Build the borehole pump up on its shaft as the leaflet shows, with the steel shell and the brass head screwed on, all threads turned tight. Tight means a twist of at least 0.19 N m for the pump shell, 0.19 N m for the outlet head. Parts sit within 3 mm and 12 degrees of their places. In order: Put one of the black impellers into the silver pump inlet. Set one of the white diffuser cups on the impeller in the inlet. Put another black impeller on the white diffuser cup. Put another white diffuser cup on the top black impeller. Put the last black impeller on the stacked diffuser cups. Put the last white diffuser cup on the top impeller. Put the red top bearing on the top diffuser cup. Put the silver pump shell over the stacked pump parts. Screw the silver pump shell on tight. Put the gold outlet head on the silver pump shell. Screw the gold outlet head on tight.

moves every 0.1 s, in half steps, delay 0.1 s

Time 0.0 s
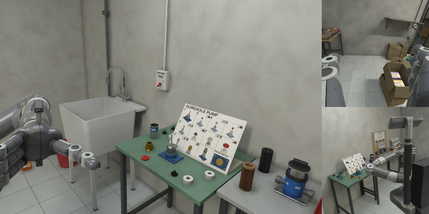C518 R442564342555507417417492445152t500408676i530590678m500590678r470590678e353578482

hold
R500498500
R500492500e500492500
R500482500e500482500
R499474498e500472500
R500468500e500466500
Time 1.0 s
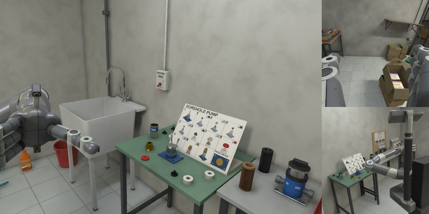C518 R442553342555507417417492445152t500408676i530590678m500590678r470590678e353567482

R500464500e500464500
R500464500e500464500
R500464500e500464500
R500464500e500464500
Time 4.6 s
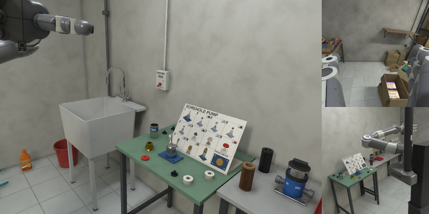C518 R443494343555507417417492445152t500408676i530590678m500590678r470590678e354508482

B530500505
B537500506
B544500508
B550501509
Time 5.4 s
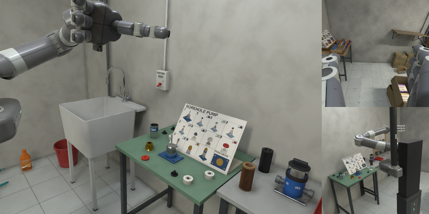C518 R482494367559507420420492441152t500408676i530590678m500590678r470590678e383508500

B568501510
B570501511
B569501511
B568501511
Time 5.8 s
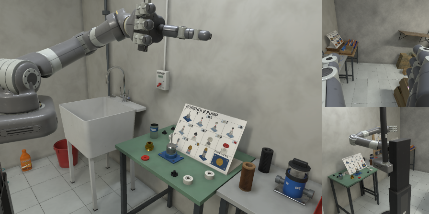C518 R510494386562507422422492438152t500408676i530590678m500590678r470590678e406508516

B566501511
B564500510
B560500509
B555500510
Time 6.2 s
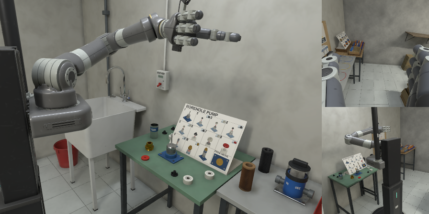C518 R537494405564507423424492436152t500408676i530590678m500590678r470590678e429508532

B549500510
B544500508
B537500507
B530500506
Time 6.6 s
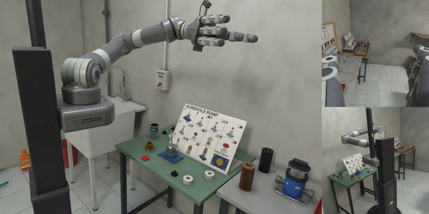C518 R556494420566507425426492434152t500408676i530590678m500590678r470590678e446508545

B522500504
B514500503
B506500501
hold
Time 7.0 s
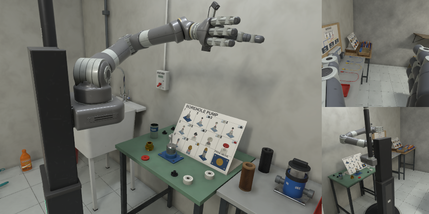C518 R563494427567507426426492433152t500408676i530590678m500590678r470590678e453508551

hold
hold
hold
Ri500501499r500501499
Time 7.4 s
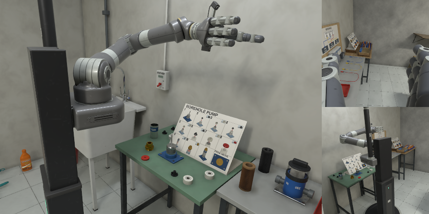C518 R563494427567507426426492433152t500408676i530590678m500590678r470590678e453508551

Ri500509496r500509496
Ri500517491r500517491
Ri500526485r500526485
Ri500521487r500521487
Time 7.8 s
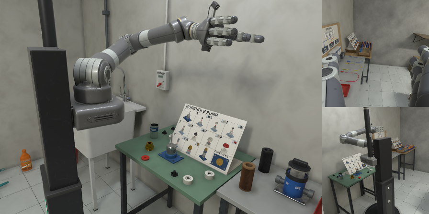C518 R563494427567507426426492433152t500408676i530602672m500590678r470602672e453508551

Ri500515490r500515490
Ri500510492r500510492
hold
hold
hold
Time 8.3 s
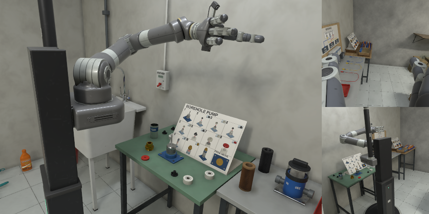C518 R563494427567507426426492433152t500407676i530623659m500590678r470623659e453508551

R500504500i500503497r500503497
R502514504502498504500
R504524509504498504500e487482497
R506532513507496505500e482474496
R507542519509494509500e479472495
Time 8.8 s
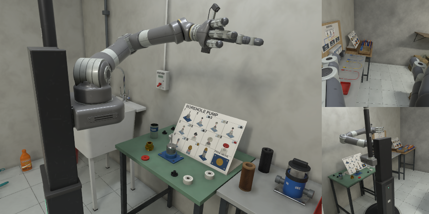C518 R563497427567509427427492432152t500407676i530622659m500590678r470622659e452507551

R508554525511494513500e474466493
R509562531512492514500e470458490
R508570538510490515500e467456488
R507578550511488517500e463450485
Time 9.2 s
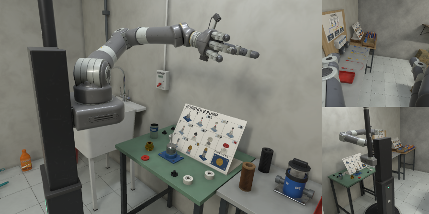C518 R565509433570520431431491428152t500407676i530622659m500590678r470622659e446499549

R505584560514486520500e462446481
R501586569514484520500e461444475
R496590581513482522500e458442470
R489590590512478523500e458438465
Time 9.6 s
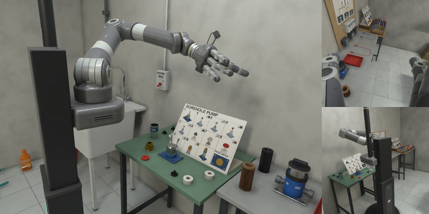C518 R566528446573535441441489420152t500407676i530622659m500590678r470622659e438489545

R485588599512476523500e461438462
R478586607512476523500e462438456
R468582615512474523500e464438451
R460578616512472523500
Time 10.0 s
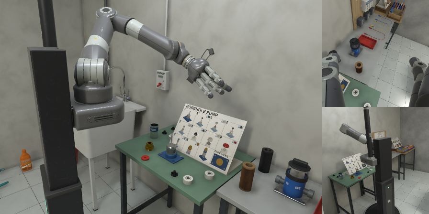C518 R563548469574552457457487411152t500407676i530622659m500590678r470622659e429476538

R452570618511470521500
R446562619511468521500e477440440
R439556616510470520500e484440437
R436548608509470518500
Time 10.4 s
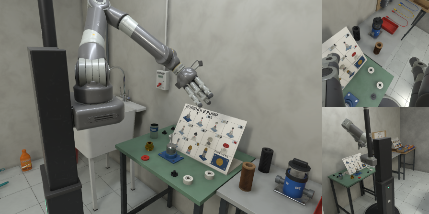C518 R552564496572566478481488403152t500407676i530622659m500590678r470622659e421466528

R434540605508470516500
R432532597508472516500
R431526586507474514500
R437520574508476512500
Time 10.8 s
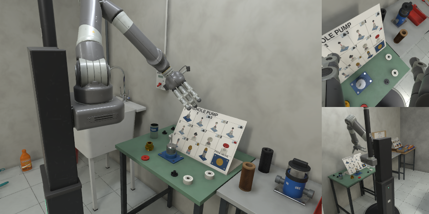C518 R537574520566575497503493400152t500407676i530622659m500590678r470622659e417457517

R442516563507480510500
R450512552504482509500
R458508541504486507500
R469504531504488504500
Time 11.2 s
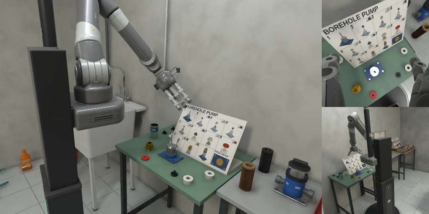C518 R524578534560580510520497402152t500407676i530622659m500590678r470622659e416452510

R482502518504492503500
R492500506
hold
hold
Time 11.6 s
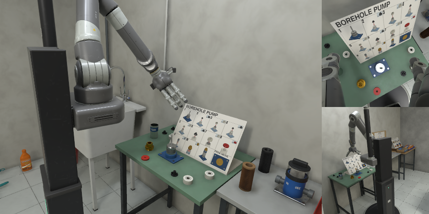C518 R519579539557581515525500403152t500407676i530622659m500590678r470622659e417450506

hold
hold
hold
R500522482500502500500t500504500i500502498m500496500r500502498
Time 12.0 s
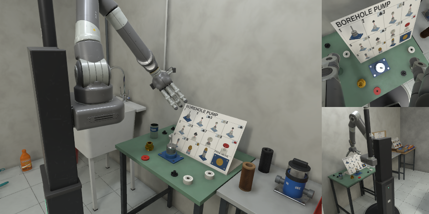C518 R519579539557581515525500403152t500407676i530622659m500590678r470622659e417450506

R503542465498504501500t500512500m500488500
R511544463500506500500m500489500e572492497
R513542473501506502500t500510499i500503497m500490499r500503497e564502508
R512544480501506502500t500508499m500490499e555512520
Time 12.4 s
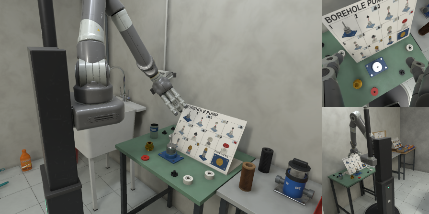C518 R520586534558581513522500403139t500417677i530621660m500579679r470621660e428448505

R512544480500506500500t500507500m500489500e550516524
R516550474500506500500t500507500m500488500e559520529
R521558467500508500500t500507500m500488500
R525564465501510502500t500507500m500488500
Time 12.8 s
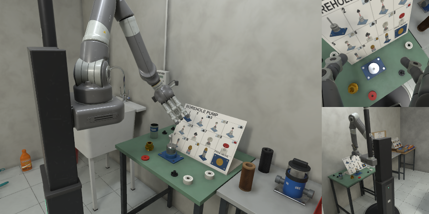C518 R523596529558581510518500402117t500426676i530621661m500567678r470621661e440452511

R523574457501512502500t500508500m500488500
R521584440500514500500t500508499m500488500
R515586428500514500500t500509499m500488495
R506584423500514500500t500509500m500488490e586574533
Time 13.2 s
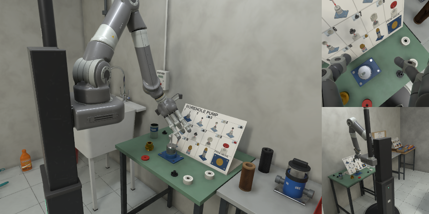C518 R529613518559581504508500400094t500434676i530621661m500552678r470621661e459463520

R494580420499512498500t500510500m500488484e571584538
R477578420496510496500t500510500m500496492e556596548
R463576422492510493500t500510500m500497494e539608556
R454572427489508492500t500512492e521618559
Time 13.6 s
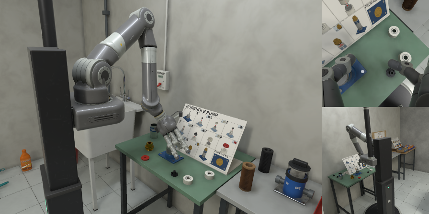C518 R527631501560580498499498400068t500445676i530621661m500536664r470621661e475481529

R453560438492506493500t500512488
R457544454495504494500t500511485
R473524473t500506497i500503497m500497498r500503497
R489508492497500499500t500495505i500504496m500500499r500504496
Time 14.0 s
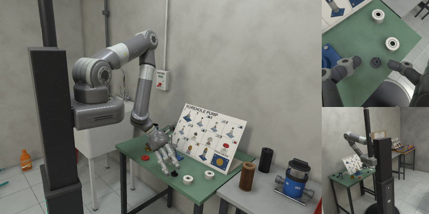C518 R518644487564576490494493400052t500460665i530621661m500535662r470621661e478504540

R499502498t500498502m500501500
Rt500502494m500501500
Rt500500497m500500499
R506514499500508500500t500508493m500491499
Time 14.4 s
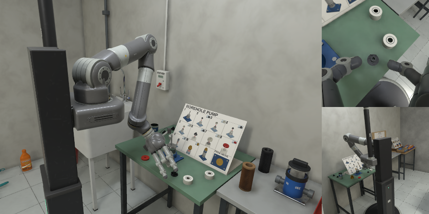C518 R516646486564576489494492401051t500461664i530620661m500535661r470620661e478507541

R517534498500518500500t500511496m500490500
R520548499500522500500t500511496m500495500
R515554499501522502500t500499500
R508546498501514502500t500502499i500503497m500493498r500503497
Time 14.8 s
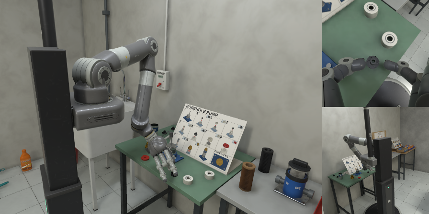C518 R519652485563576483483492402033t500470658i530620661m500527660r470620661e479511541

R502532499i500505496m500499499r500505496
R499518498t500506498i500503497m500495498r500503497e495522507
R500506500t500508497i500499500m500492496r500499500e492508506
Rt500508497i500494504m500489495r500494504e498500501
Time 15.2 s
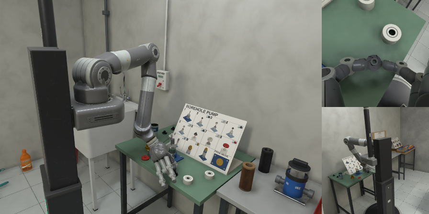C518 R520660485561576479477492403029t500472657i530621661m500524659r470621661e480518542

Rt500499501i500505496m500503502r500505496
Rt500498502i500510491m500503504r500510491
Rt500501502m500500504
Rt500504501
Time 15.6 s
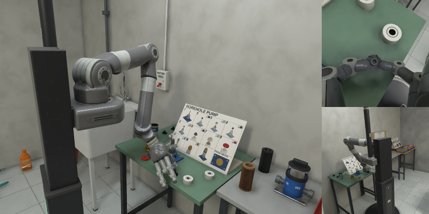C518 R520660485561576479477492403022t500475657i530618663m500520659r470618663e480518543

Rt500506500m500495500
Rt500505500m500495500
Rt500504500m500495500
Rt500503500m500495500
